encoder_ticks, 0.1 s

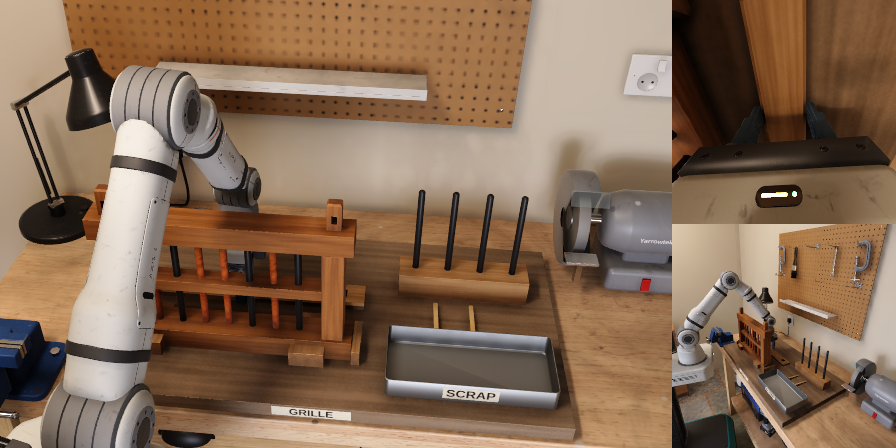R joints -5 35 109 0 37 82, 567 44 46, 0 0 -100, 97 23 0, 58. Torso joints 546. Camera -455 -477 1001, 77 26 -58, 32 -95 1
1990,2443,3286,2044,2465,2983,58,546

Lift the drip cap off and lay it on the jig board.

1990,2444,3287,2045,2462,2981,70,546
